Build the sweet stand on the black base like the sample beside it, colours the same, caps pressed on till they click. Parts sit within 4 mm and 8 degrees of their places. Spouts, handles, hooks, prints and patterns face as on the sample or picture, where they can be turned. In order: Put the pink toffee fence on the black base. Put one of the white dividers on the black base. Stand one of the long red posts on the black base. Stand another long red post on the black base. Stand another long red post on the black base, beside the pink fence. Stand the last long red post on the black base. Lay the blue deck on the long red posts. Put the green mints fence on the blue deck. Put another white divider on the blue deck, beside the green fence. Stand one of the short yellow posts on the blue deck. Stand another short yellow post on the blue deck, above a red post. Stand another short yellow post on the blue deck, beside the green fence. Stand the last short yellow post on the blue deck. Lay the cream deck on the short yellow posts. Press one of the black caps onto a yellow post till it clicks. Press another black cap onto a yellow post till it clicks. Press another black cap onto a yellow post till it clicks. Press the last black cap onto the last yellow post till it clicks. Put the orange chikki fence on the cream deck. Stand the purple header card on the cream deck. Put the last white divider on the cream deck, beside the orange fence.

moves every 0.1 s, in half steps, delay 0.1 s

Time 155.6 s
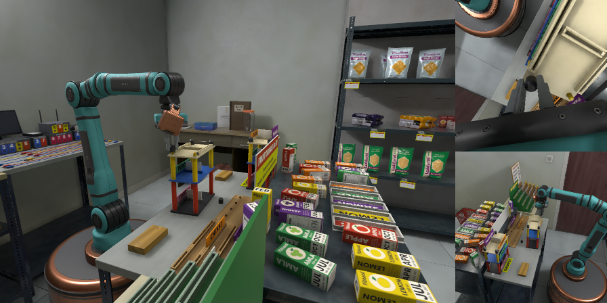C513 R448549471500600500592499540020

hold
hold
R498514502
R500520500
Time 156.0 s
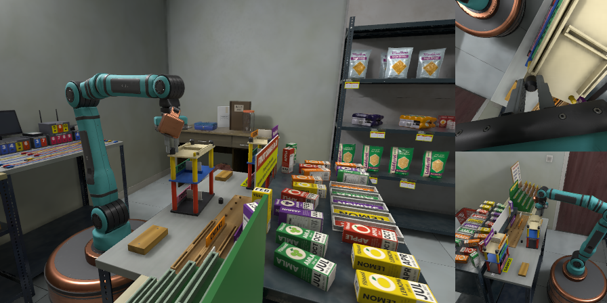C513 R448551471500600500592499540020

R500522500
hold
hold
R500510502
R498502502500500500517
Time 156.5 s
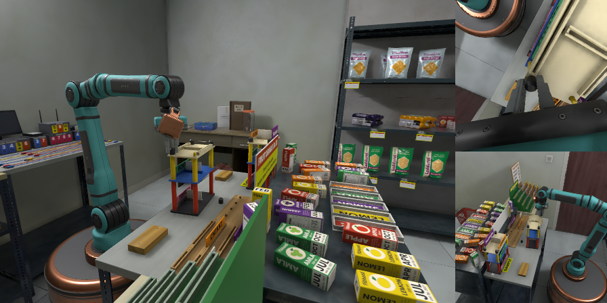C513 R448551471500600500592499540020

R498500502
hold
R498496502
hold
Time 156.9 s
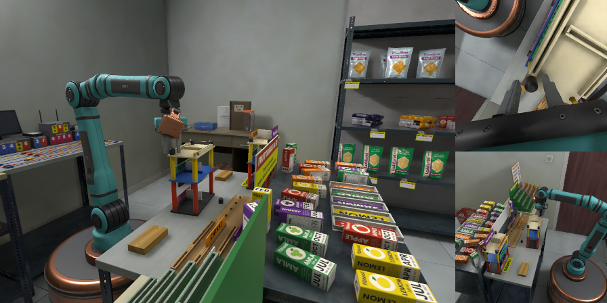C513 R448552471500600500592500540037

hold
hold
R498476502
R504454504
R529440516504496502500
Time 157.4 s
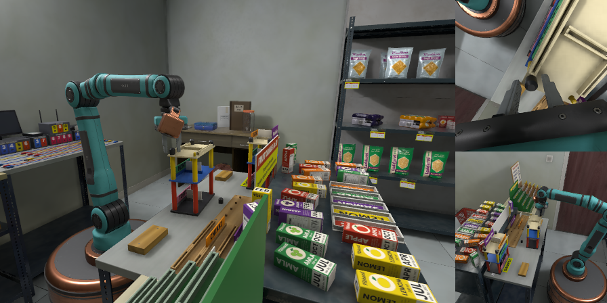C513 R448550471500600500592499540037

R562442529510496505500
R593458543517498509500
R610474552523504510500
R619490557527510512500
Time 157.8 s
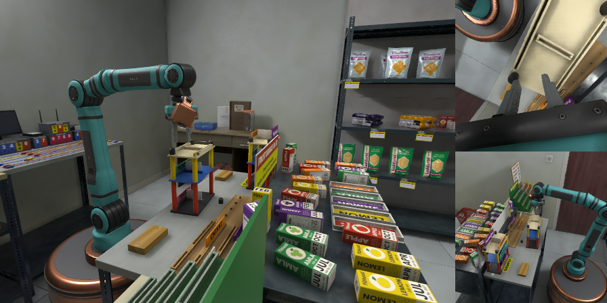C513 R460541476497600506591500541037

R621502559529516512500
R619516557531520512500
R616530556533522512500
R606550552531518510500
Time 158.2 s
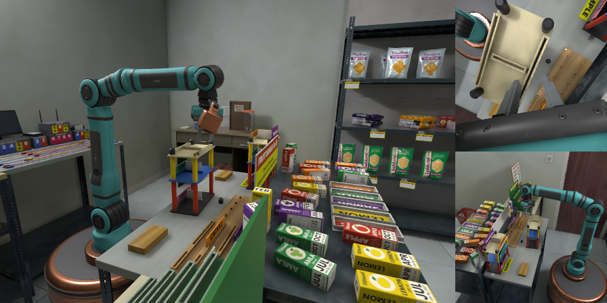C513 R481542485492597524594500533037

R594570547529510508500
R569592537525496506500
R544608527520482505500
R519614517514470505500
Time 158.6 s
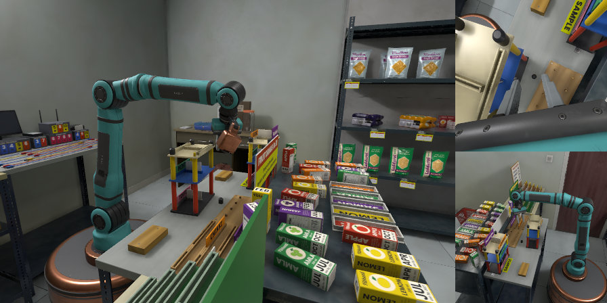C513 R497555493487591539596501530037

R503606508510460503500
R492592501506456502500
R490580497502454500500
R488566497500454500500
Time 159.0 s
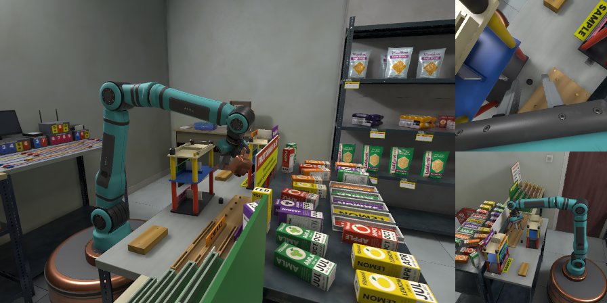C513 R498573494476588541586500551037

R488558497498454498500
R488550495498454498500
R486546495498454496500
R485544493498456496500
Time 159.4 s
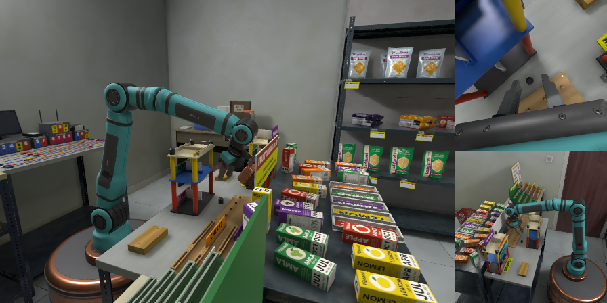C513 R496584493466589532568500573037

R486546495496456494500
R486554495495458492500
R486560495493460490500
R488558495495470490500
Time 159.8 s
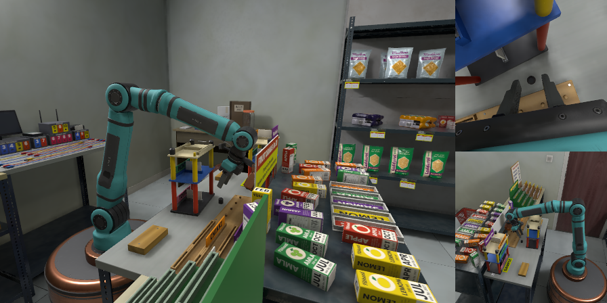C513 R494593492462590520547500589037

R490552499497482492500
R494534500498492496500
hold
hold
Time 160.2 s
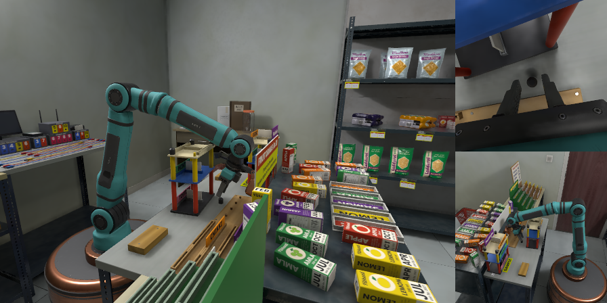C513 R493602492464592514536500593037

hold
hold
hold
R498496498
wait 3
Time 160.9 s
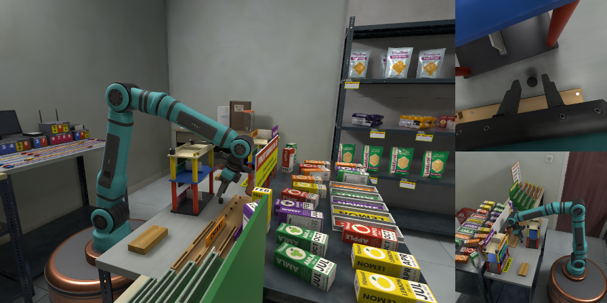C513 R493602492464592514536500593037

R496514500
R496530500
R496540500
R498534500
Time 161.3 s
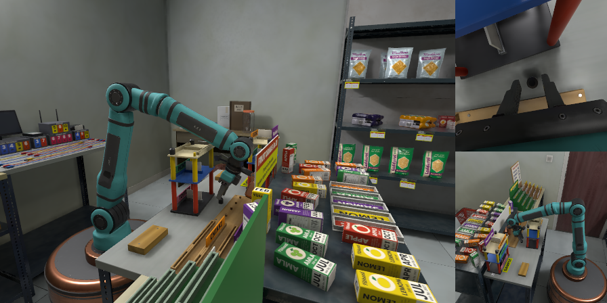C513 R493605492464592514536500593037

R498522502
hold
hold
R498502500500500500463
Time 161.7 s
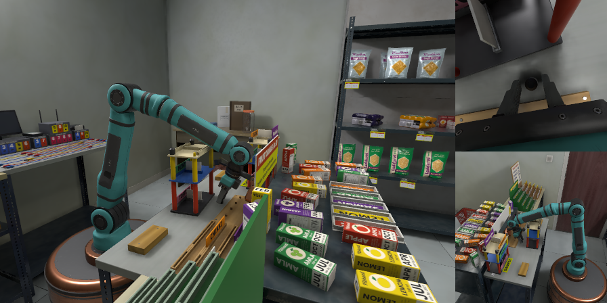C513 R493609492464592514536500593037

hold
hold
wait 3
R496480500
R498456500502502500500
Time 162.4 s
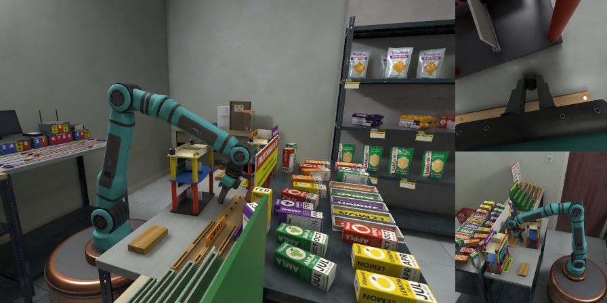C513 R493609492464592514536500593020

R500430502502512502500
R504418502502522502500
R508420501502534506500
R512426503502542506500
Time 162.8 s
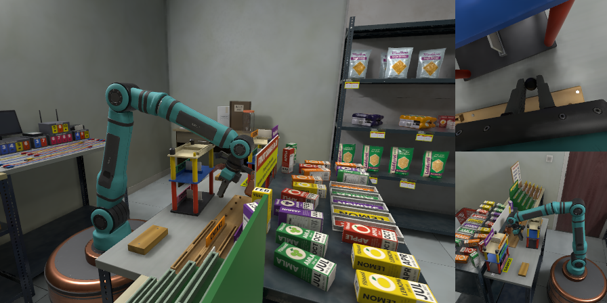C513 R493600492464592517542500591020

R514432503505546508500
R514434503505548508500
R512432503506548506500
R510428505506546504500
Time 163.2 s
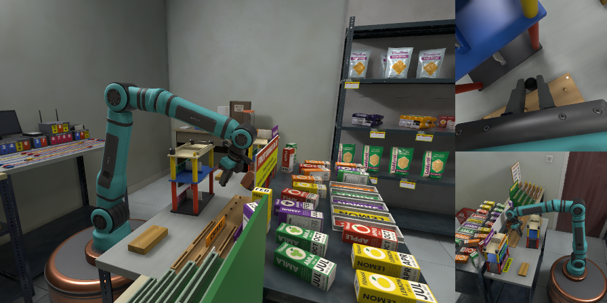C513 R496588492467590528564500577020

R508424505504546504500
R508420503504548502500
R508416503502548502500
R506410502502548500500
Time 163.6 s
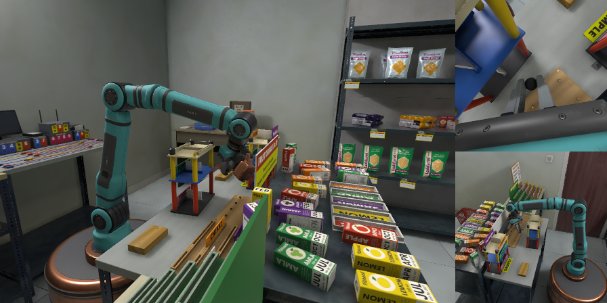C513 R498575493474588539583500555020

R502400502500548500500
R496394498500548500500
R479394486496546498500
R457400465494546498500
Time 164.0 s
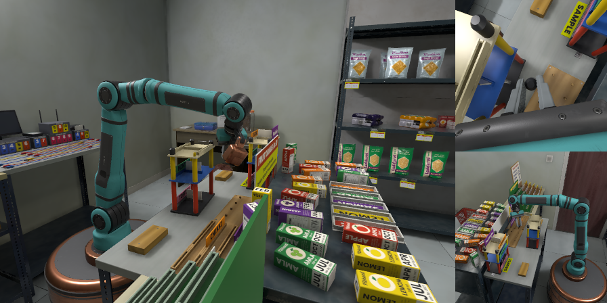C513 R499559493487588545596500529020

R432420443492546499500
R416442426492548499500
R410462416490546501500
R409470414490546501500
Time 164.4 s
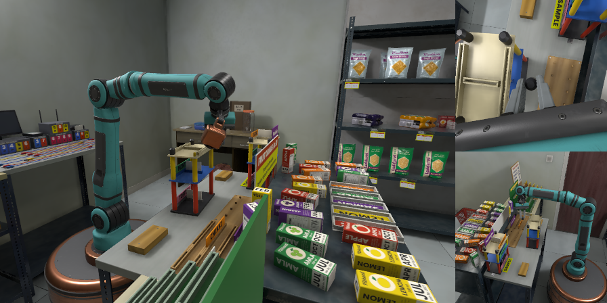C513 R490544484500590544600500500020

R414478418492546501500
R422488426494542502500
R442506442496532502500
R461522461496520502500
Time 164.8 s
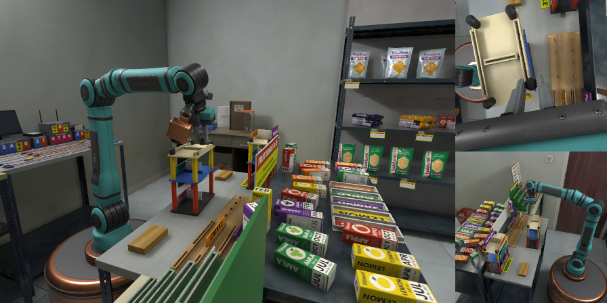C513 R475540470511592538596500473020

R480524479
R491512493498504500500
R496502498
hold
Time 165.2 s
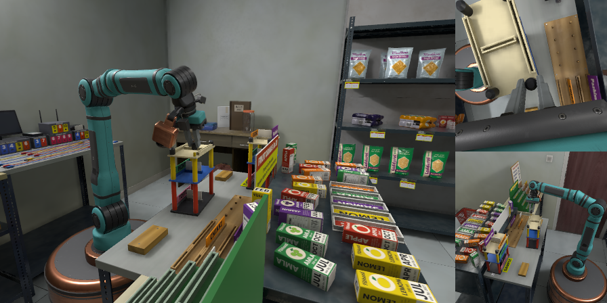C513 R470543465514592536593500464020

hold
R498506502
R498512502
R498518502
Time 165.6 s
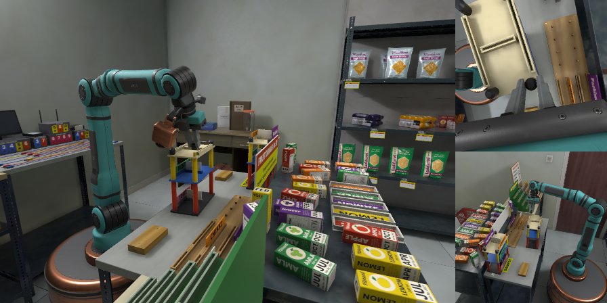C513 R470544465514592536593500464020

R498520502
R498524502
R498526502
R498518500
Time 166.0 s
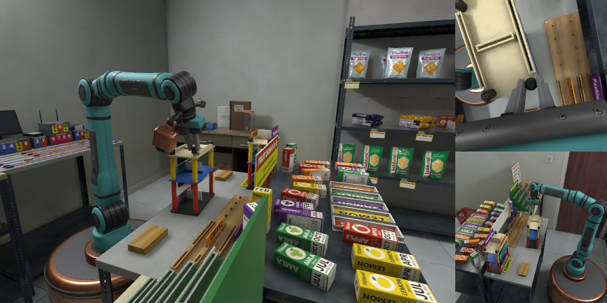C513 R470547465514592536593500464020

R498508500
hold
hold
R500512502
R500520502498500500500
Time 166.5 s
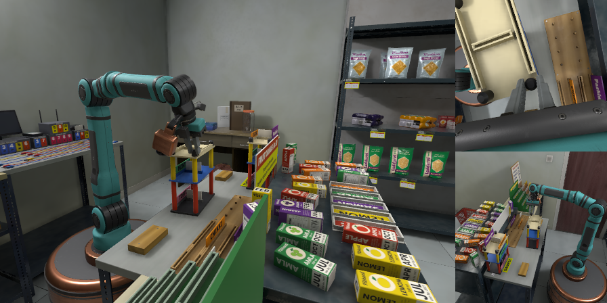C513 R470549465514592536593500464020

R500522502
hold
R500520502498500502500
hold
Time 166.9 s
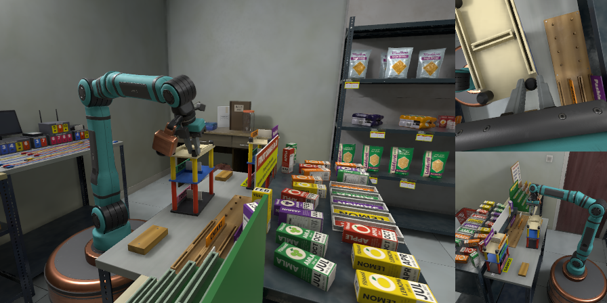C513 R470550465515592536593499464020

hold
R498508502
R498500502498500500517
R498498502
hold
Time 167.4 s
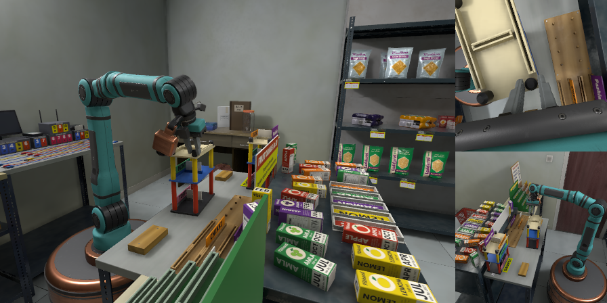C513 R470550465514592536593500464035

R496494502500500500500
hold
hold
hold
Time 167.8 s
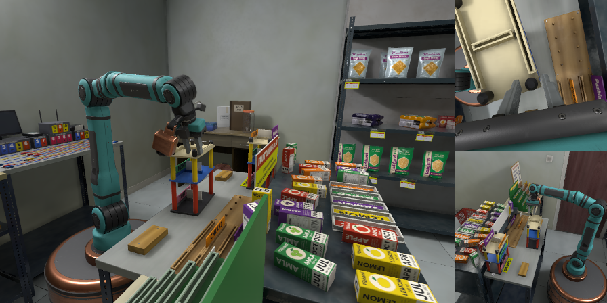C513 R470550465514592536593500464037

R498476500
R496458494498500500500
R484460469494500502500
R476484442488500503500
R486530421484500505500
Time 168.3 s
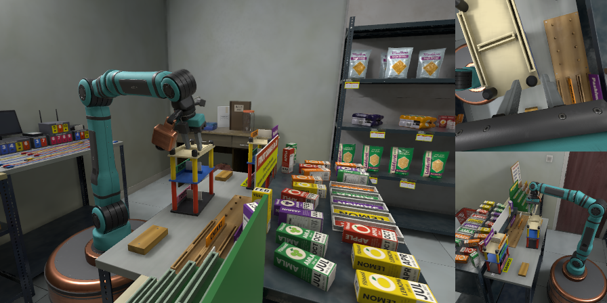C513 R469545464514593535593500464037

R508570417482500507500
R532596419481500509500
R547604426479500508487
R555604434477500508500
